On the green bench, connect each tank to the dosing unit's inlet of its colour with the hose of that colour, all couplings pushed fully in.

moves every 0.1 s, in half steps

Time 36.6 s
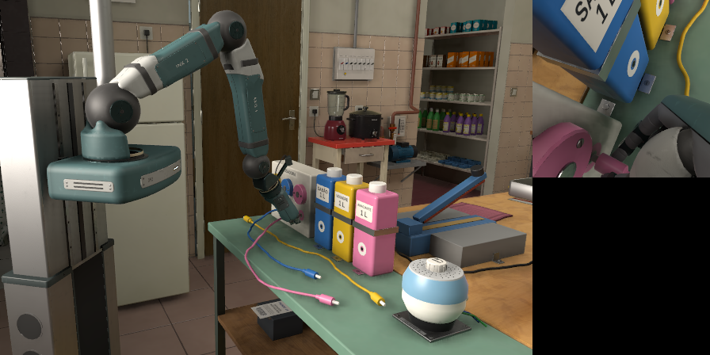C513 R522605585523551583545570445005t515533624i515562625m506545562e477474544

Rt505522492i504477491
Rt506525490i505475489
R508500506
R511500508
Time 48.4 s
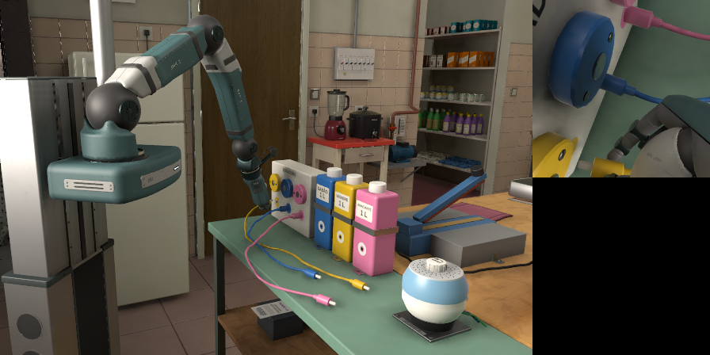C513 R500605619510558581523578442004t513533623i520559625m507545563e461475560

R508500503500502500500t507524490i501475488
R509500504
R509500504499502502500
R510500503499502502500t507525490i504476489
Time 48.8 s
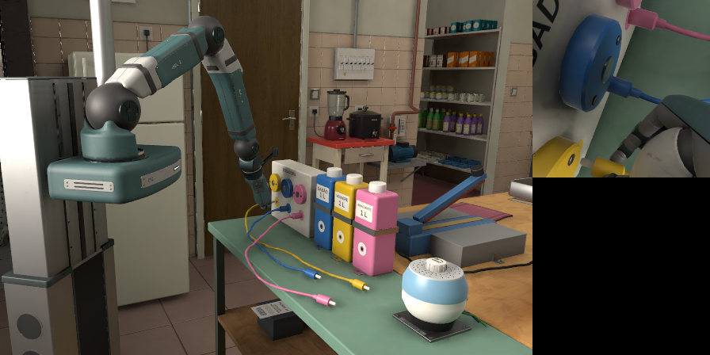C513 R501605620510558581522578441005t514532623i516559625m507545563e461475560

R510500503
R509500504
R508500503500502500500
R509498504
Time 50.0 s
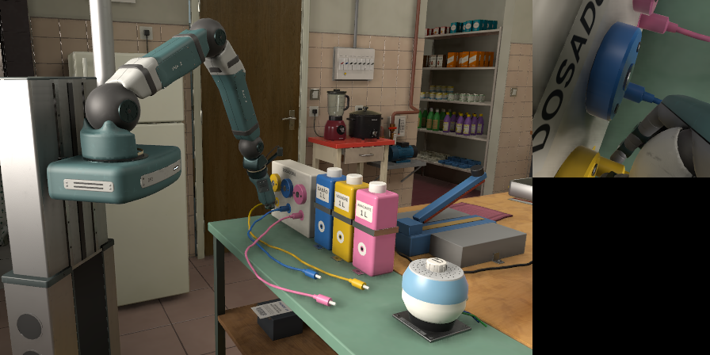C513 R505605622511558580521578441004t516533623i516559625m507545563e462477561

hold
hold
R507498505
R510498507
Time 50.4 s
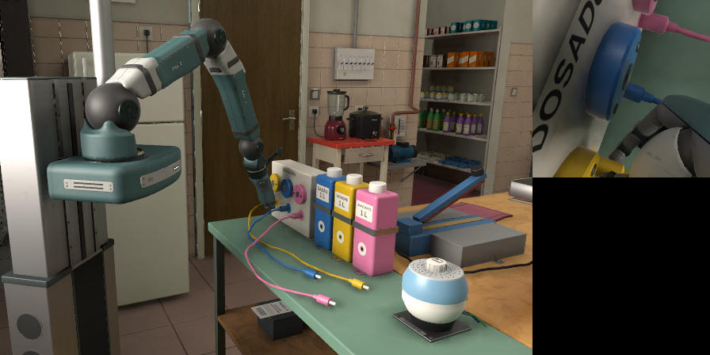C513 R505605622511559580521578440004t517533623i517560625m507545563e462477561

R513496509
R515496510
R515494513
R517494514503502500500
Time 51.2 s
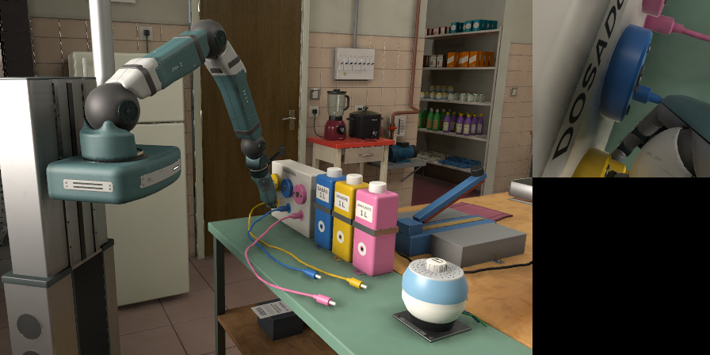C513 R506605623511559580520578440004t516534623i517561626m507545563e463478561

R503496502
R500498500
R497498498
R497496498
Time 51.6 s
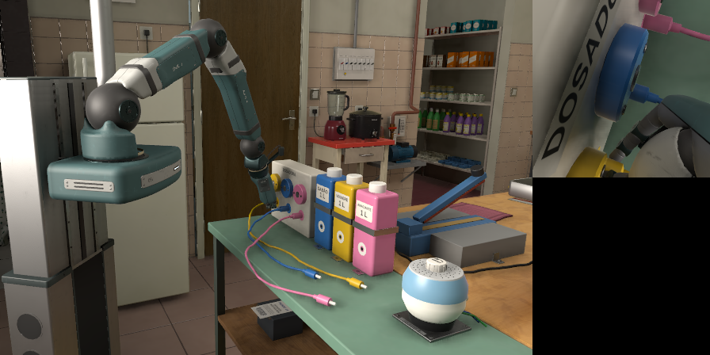C513 R506605623512558580520578441004t518534623i517560626m507545563e463477561

R497496498
Rt504523491i503473488
R497498498
hold
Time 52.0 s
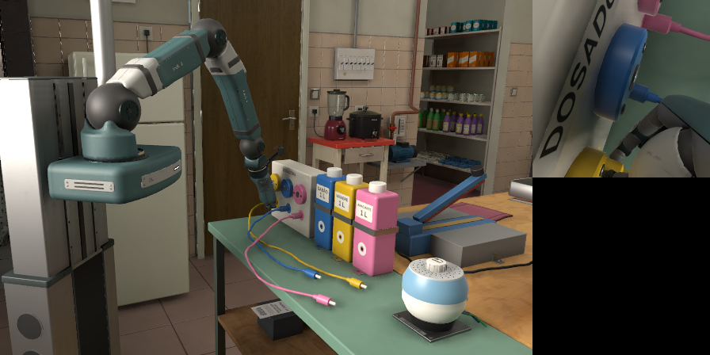C513 R506605623512558581520578441004t518534623i517560626m507545563e463477561

hold
Rt502512496i501486495
R498496499t500501500i501500500
R500496497t500498500i500502500
R500496497t500496500i500504500
R501496496t499492500i499507499m500499503
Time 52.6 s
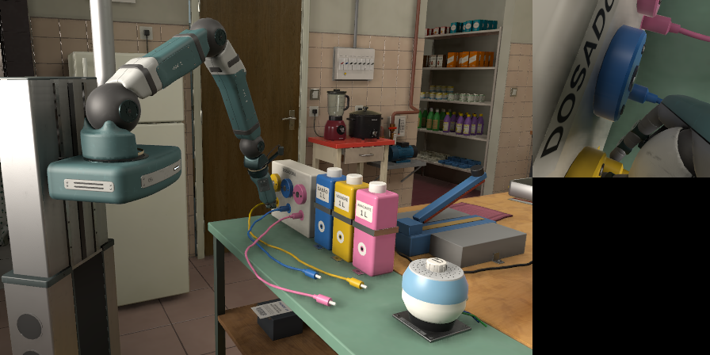C513 R506604622512558581520578441008t518532624i517564626m507545563e462477560

R499494494t499494500i499507499m500499506
R493492490t498496500i498504499
R486488482t498499501i499501500m499500506
R475470470i499499500m499500506
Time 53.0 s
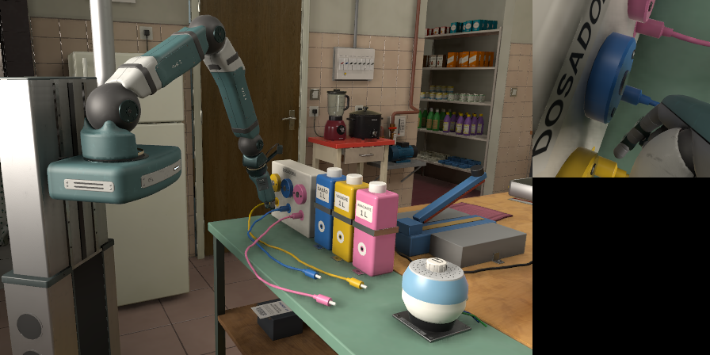C513 R504602620512558581520578441016t516525624i515570625m507544569e462474559

R470454456498496499500m500500502
R480458439497482490500m500500502
R494474425494466481500m500500502
R510494421491456474500
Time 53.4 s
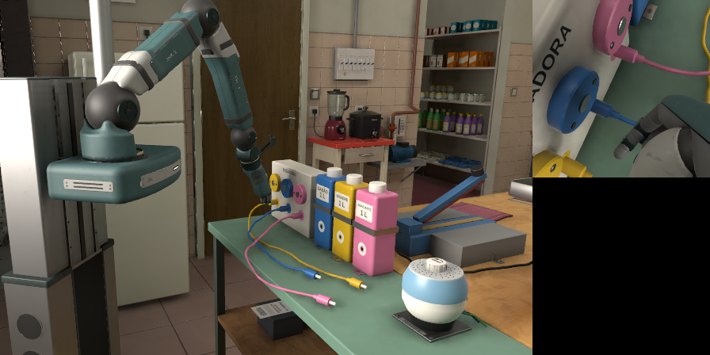C513 R500595609506559581532575443016t515525625i515569625m506543573e459465552

R518504422488452472500
R522508425486452471500
R523510426485454470500
R524510424484456471500
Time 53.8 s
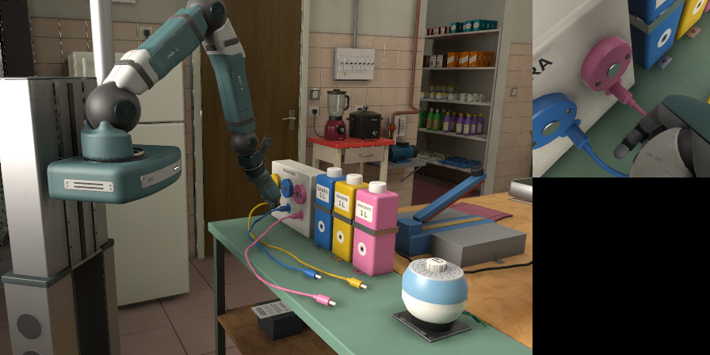C513 R504596593492566574564560453016t515525625i515569625m506543574e464463545

R524508424482456470500
R523506426479456471500
R523506426478456469500
R525506427475456470500
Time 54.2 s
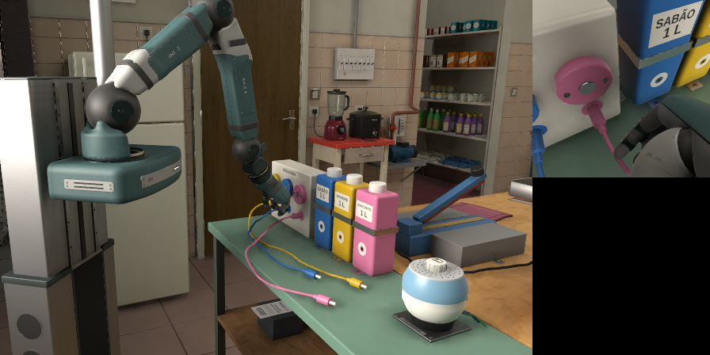C513 R507598580487577563585541467016t515525625i515569625m506543574e470463539

R524506429475458470500
R523506430474460471500
R520506431471460472500
R520508431468460472500
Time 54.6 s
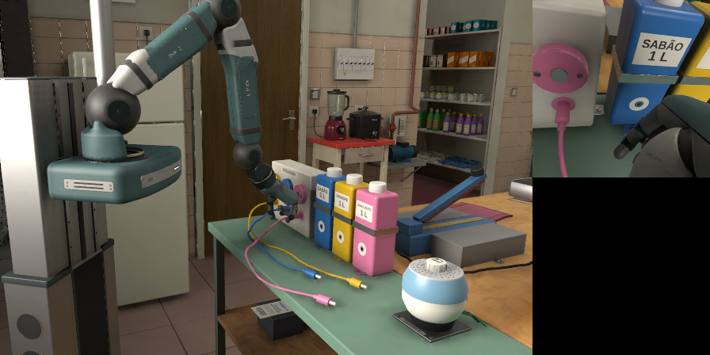C513 R512600565489589543598518489016t515525625i515569625m506543574e474463532

R519508432468460472500
R520508433467462474500
R517508434465462473500
R517508434464462475500
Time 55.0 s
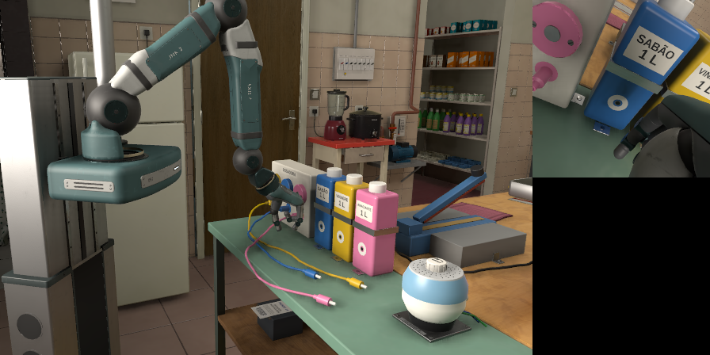C513 R516602550497598520599500515016t515525625i515569625m506543574e478464526

R517510434463464476500
R517512434462464478500
R515514434460464477500
R515514434460466477500
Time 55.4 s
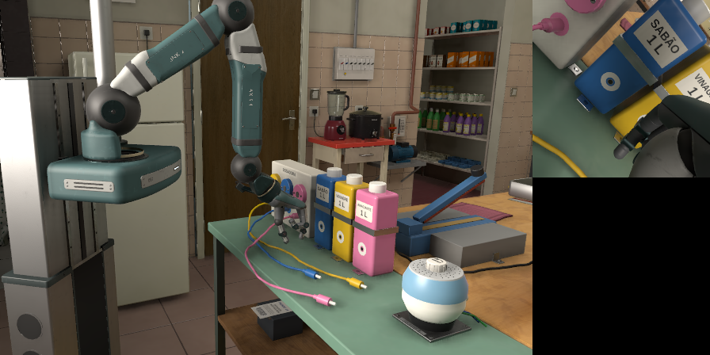C513 R520604536513599494591491541016t515525625i515569625m506543574e482467521

R515516434459468478500
R514516442461470482500
R513514448464474485500
R511510456470480486500
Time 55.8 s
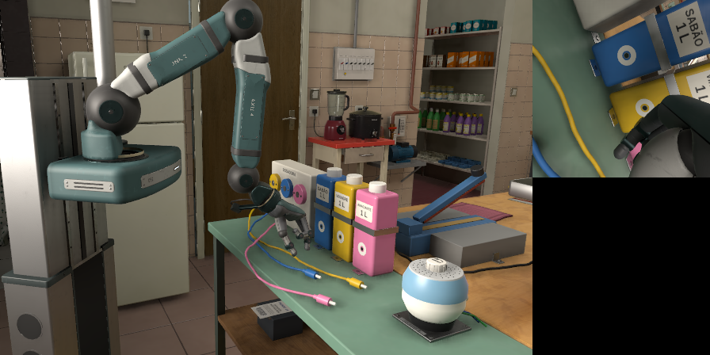C513 R524607522532590470576494565016t515525625i515569625m506543574e487471516

R508510464475484490500
R506506475483488493500
R503504482488492496500
hold
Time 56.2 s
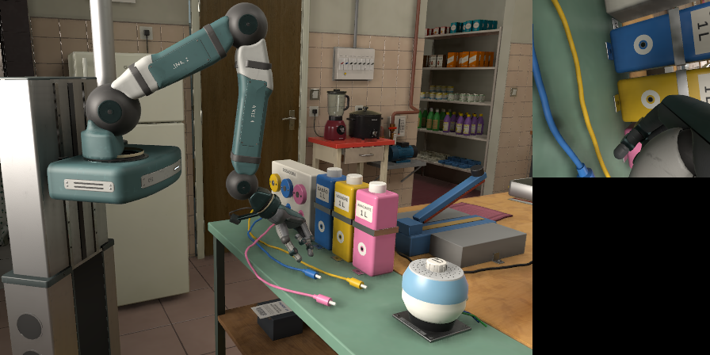C513 R525608516540583462570500572016t515525625i515569625m506543574e489474514

R501502496498500499500
hold
hold
R502504497
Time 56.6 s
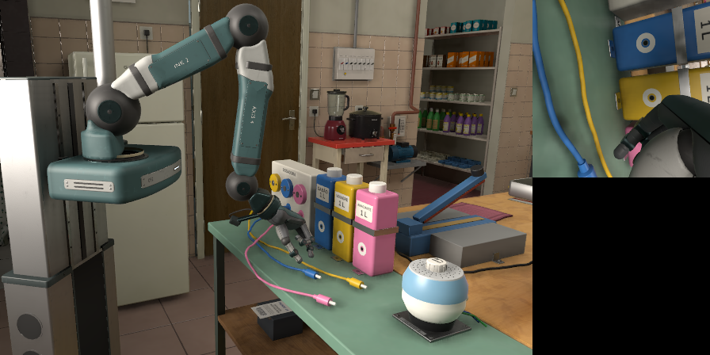C513 R525609515540583461570500572016t515525625i515569625m506543574e490475513

R506510495500502500500
R510518493
R513524489500504500500
R513526489
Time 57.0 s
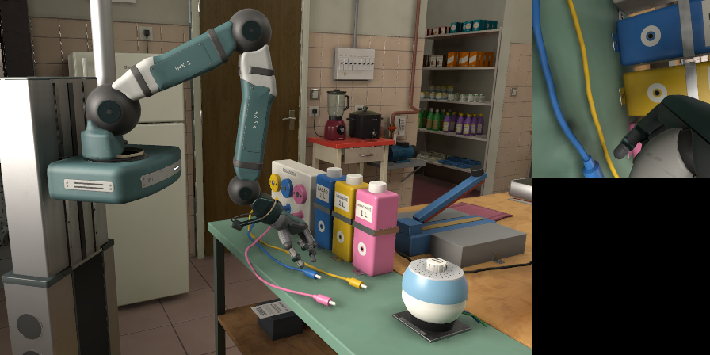C513 R527612514540583461571500571016t515525625i515569625m506543574e492478512

R510524490
R507520493500502500500
R503518495
R504514498
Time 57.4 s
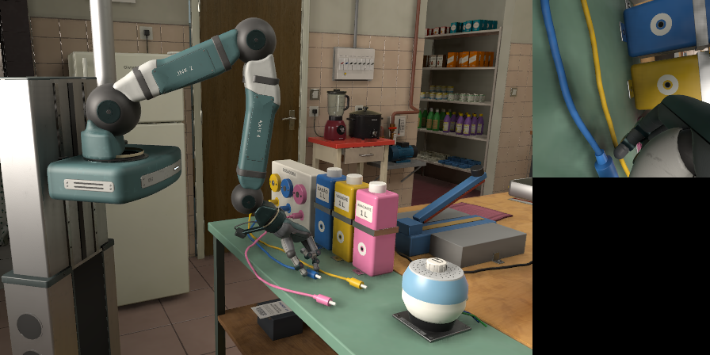C513 R529616512539583460572500570016t515525625i515569625m506543574e494482511

R501510498
R501504498
hold
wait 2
Rt500506500i500496500
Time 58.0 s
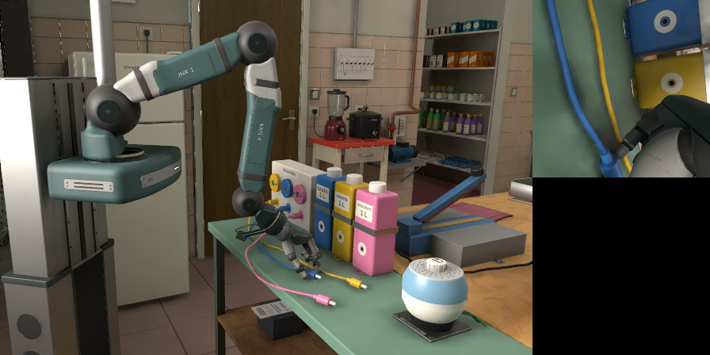C513 R529618512539583460572500570016t515525625i515569625m506543574e495484511

hold
Rt500506500i500496500
Rt500505500i500495500
Rt500505500
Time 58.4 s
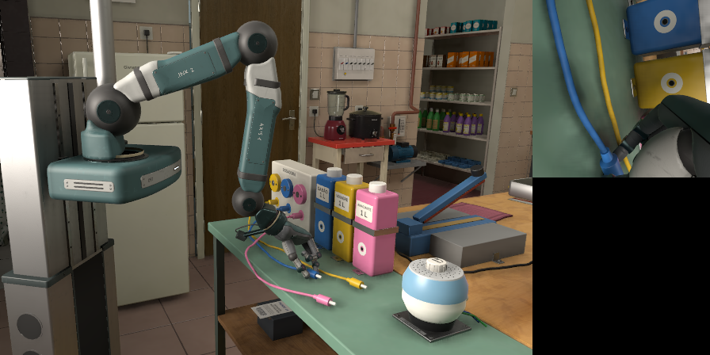C513 R529618512539583460572500570008t515531625i515565625m506543574e495484511

Rt500505500i500495500
Rt500506498i501495498
Rt501515494i502485495m500500497
Rt502525489i504476490
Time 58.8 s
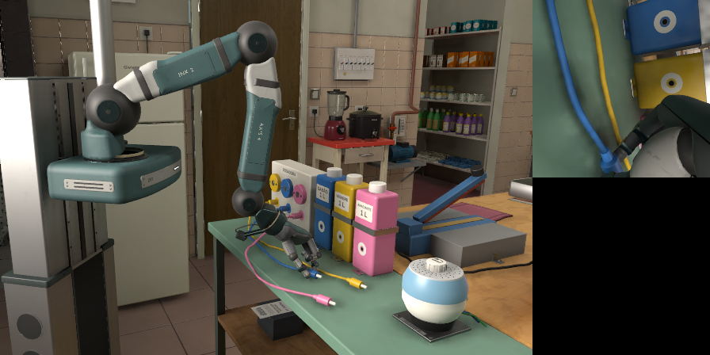C513 R529618512539583460572500570004t515534625i515563625m506544574e495484511

Rt503526488i505475489m500500497
Rt503525489i505474489m500500497
Rm500500497
Rm500500497
Rm500500497
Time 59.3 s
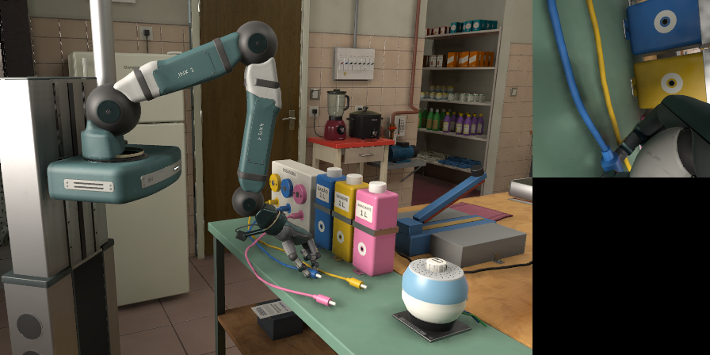C513 R529618512539583460572500570003t515535624i515562625m506544568e495484511

hold
R500492500m500500497
R499480502
R497468510496494502500m500500497
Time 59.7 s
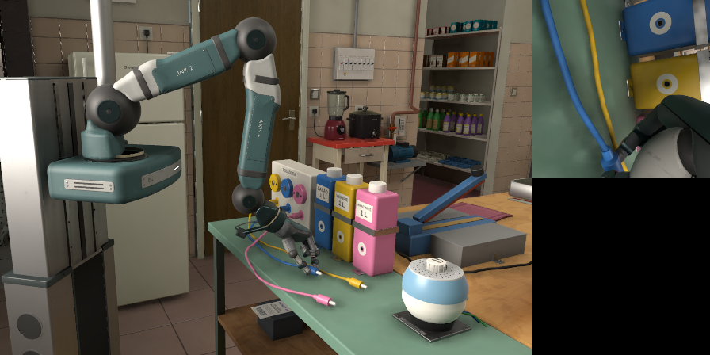C513 R529615512539583460572500570003t515535624i515562625m506544565e494482511

R495460524490484503500
R497462539484474506500
R493474554478466507500m500501499
R492484563475460507500
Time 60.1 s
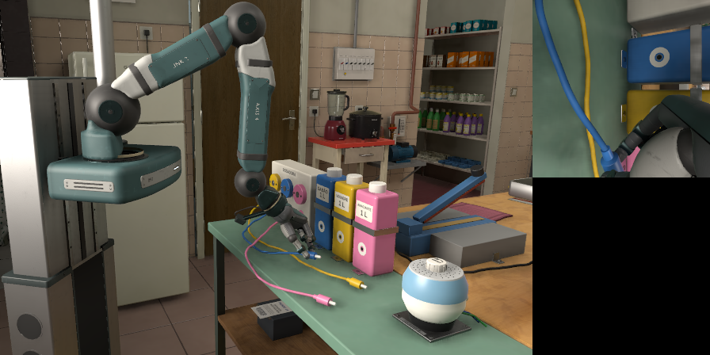C513 R528608521544579458556512582003t515535624i515562625m507544563e488473516

R493488566475458507500
R493488566475458507500
R491490565477458505500
R490490566475456504500
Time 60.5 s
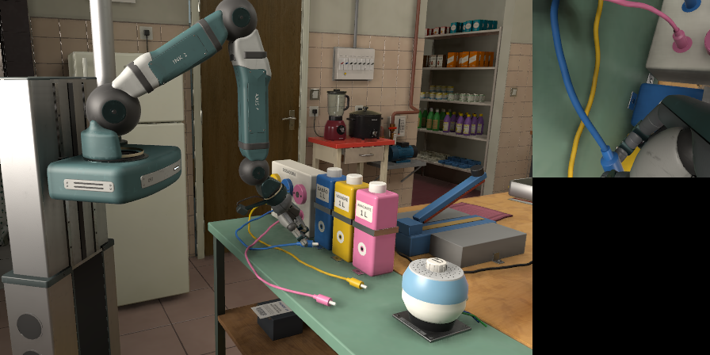C513 R527606532552574459533527590003t515535624i515562625m507545563e483469524

R491490567475456504500
R491490565478456504500
R491490565478458504500
R493490561478458504500
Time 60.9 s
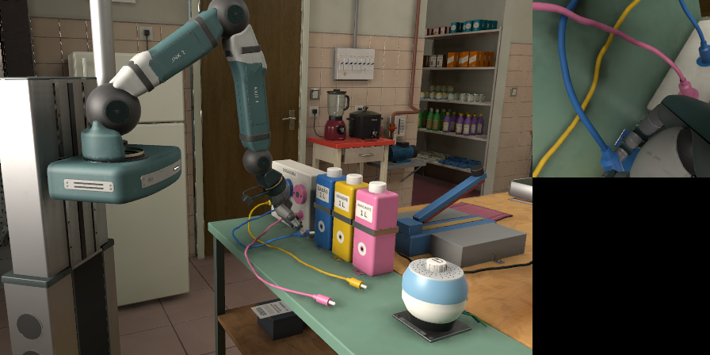C513 R526604547564569465500546589003t515535624i515562625m507545563e478467531

R496492558476456503500
R501496547476458503500
R507500535479464502500
R512504521482470502500
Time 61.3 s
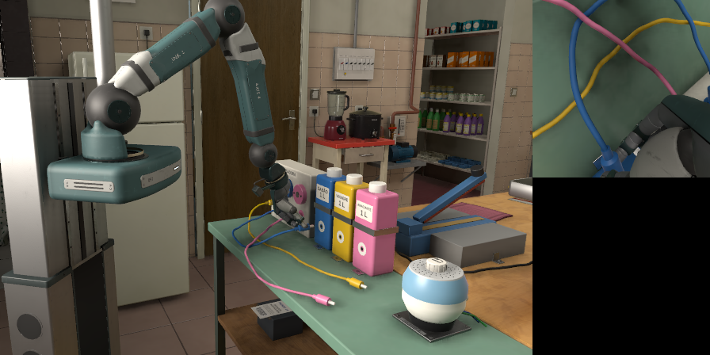C513 R527603555571565473477558578003t515535624i515562625m507545563e476466535

R515506513483476503500
R514506508488482504500
R513504506492488501500
R508502503
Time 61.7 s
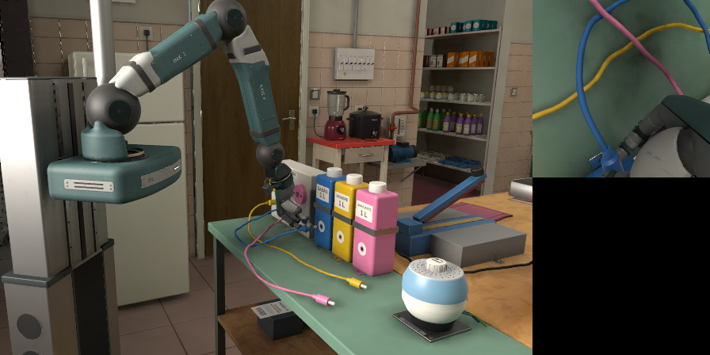C513 R530604558574564477466564568003t515535624i515562625m507545563e477468536

R503500502498498499500
R500500500500498500500
hold
hold
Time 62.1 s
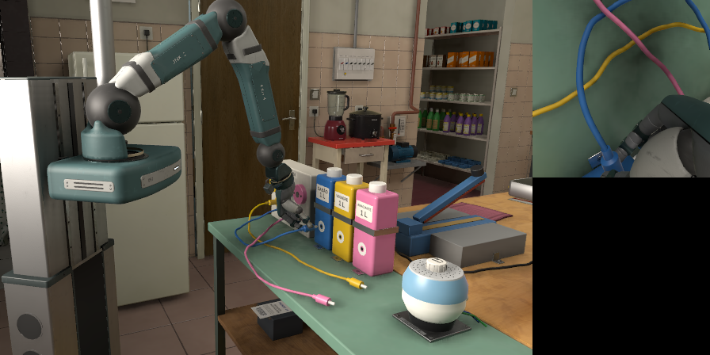C513 R531604558574563477465565568003t515535624i515562625m507545563e477468536

R504500501499502502500
R508500503499502504500
R508500503498502506500
R508500503498502506500
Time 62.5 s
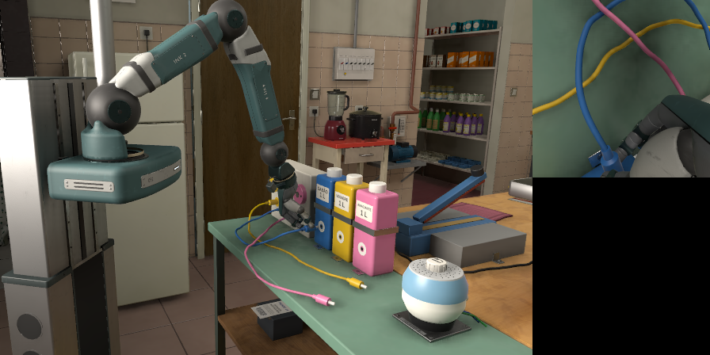C513 R532604558572565476464565567003t515535624i515562625m507545563e477469536

R509500504
R509500504
R509500504
R508500503
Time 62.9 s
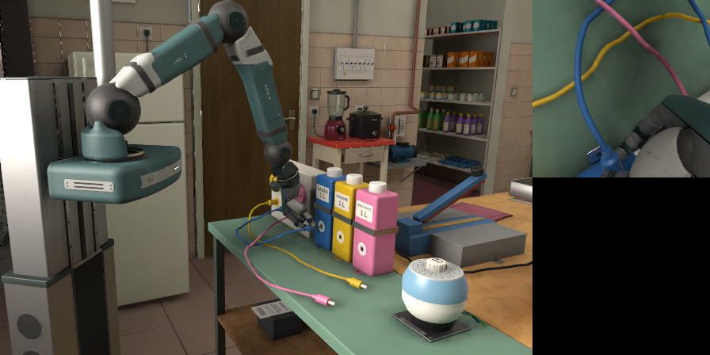C513 R533604559571566475464564567003t515535624i515562625m507545563e478469537

R508500503
R509500504
R508500506
R508498506
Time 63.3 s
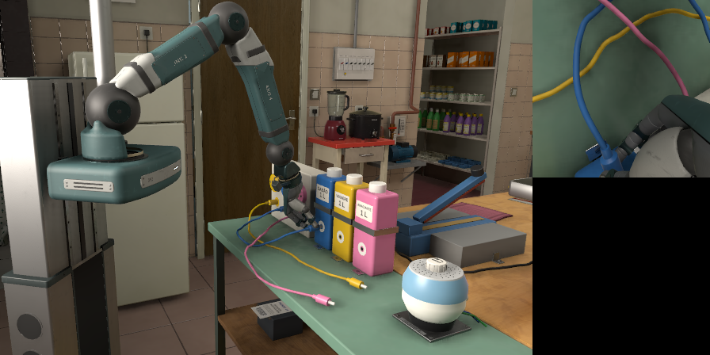C513 R535605560571566475464564567003t517536624i516562625m507545563e478470537

hold
Rt501524491
R504500501
hold
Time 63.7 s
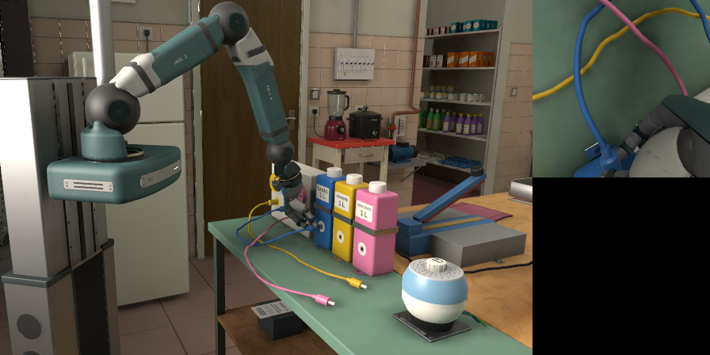C513 R535604560571566475464564567003t517535624i516562625m507545563e478470537

hold
R508498503
R512498504
R515496503
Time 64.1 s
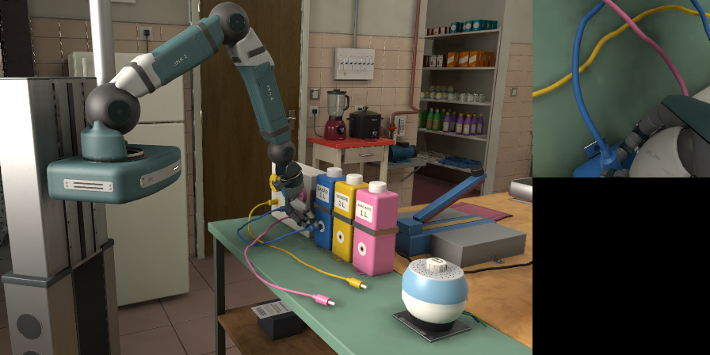C513 R536604560571566475464565567003t517535624i516562625m507545563e478470537

R515496503501502498500
R518496506
R521496505
hold
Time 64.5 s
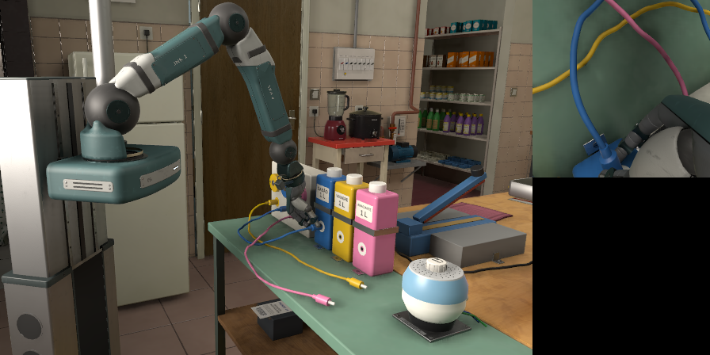C513 R537604561570566474464564567003t517536624i516563625m507545563e478471537

Rt499523490
hold
R513496502
hold
R509496501501500498500
R504496501
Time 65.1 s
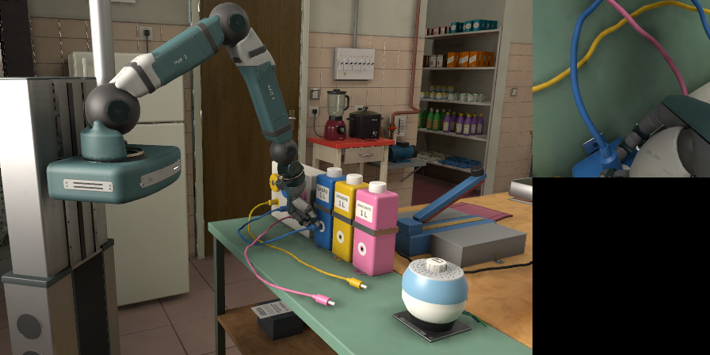C513 R537604561570566475464564567003t517536624i516563625m507545563e478471537

R500498500
R497498500
R496496499
R496496499500498500500
